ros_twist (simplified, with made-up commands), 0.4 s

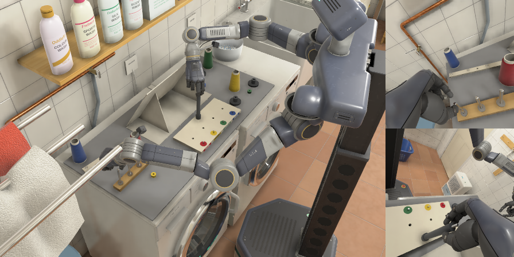R 535 -56 184, 0 0 -100, -53 85 0, 11, tips 14 34 124, 23 61 125, 6 60 125, -10 40 61, -21 40 55. L 677 405 133, 4 -21 -98, -100 4 -5, 8, tips 15 -30 124, 15 -63 126, 6 -44 74, -10 -41 66, -21 -39 60. Base. Camera 68 1162 1229, 27 -66 -70, -93 -38 0

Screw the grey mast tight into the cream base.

right_twist: {linear: {x: -0.004, y: -0.001, z: 0.002}, angular: {x: 0.00, y: 0.02, z: -1.95}}
right_gripper: {position: 0.000}
right_thumb: {thumb_x: 0.002, thumb_y: 0.006, thumb_z: -0.002}
right_index: {index_x: 0.000, index_y: -0.003, index_z: 0.000}
right_middle: {middle_x: 0.000, middle_y: -0.005, middle_z: -0.003}
right_ring: {ring_x: 0.000, ring_y: 0.001, ring_z: -0.008}
right_little: {little_x: -0.001, little_y: 0.003, little_z: -0.007}
left_twist: {linear: {x: 0.000, y: -0.001, z: 0.001}, angular: {x: 0.00, y: 0.00, z: 0.00}}
left_gripper: {position: 0.008}
left_thumb: {thumb_x: 0.000, thumb_y: 0.000, thumb_z: 0.000}
left_index: {index_x: 0.000, index_y: 0.000, index_z: 0.000}
left_middle: {middle_x: 0.000, middle_y: 0.000, middle_z: 0.000}
left_ring: {ring_x: 0.000, ring_y: 0.000, ring_z: 0.000}
left_little: {little_x: 0.000, little_y: 0.000, little_z: 0.000}
cmd_vel: {linear: {x: 0.000, y: 0.000}, angular: {z: 0.000}}
